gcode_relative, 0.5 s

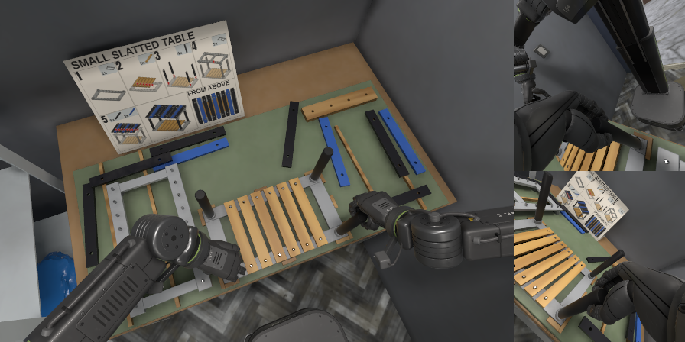R 442 -181 198, -2 0 -100, 100 9 -2, 17, tips 12 22 104, 20 52 105, 5 52 105, -8 35 48, -18 34 43. L 441 138 199, 0 0 -100, 61 79 0, 17, tips 13 -22 104, 21 -51 106, 5 -52 105, -9 -35 47, -18 -35 43. Base. Camera 380 102 847, 35 -15 -92, -35 -94 2

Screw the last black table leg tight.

T1 G91 G1 X-0.5 Y-0.4 Z0.7 A0.2 B-0.1 C-21.2 S2.7
T1 M100 (thumb) -1.9 1.0 0.1
T1 M100 (ring) -0.9 0.9 -0.9
T1 M100 (little) -0.3 1.0 0.1
T2 G91 G1 X0.2 Y1.5 Z0.8 A0.0 B-0.3 C-20.8 S2.3
T2 M100 (thumb) -1.1 -0.4 -0.5
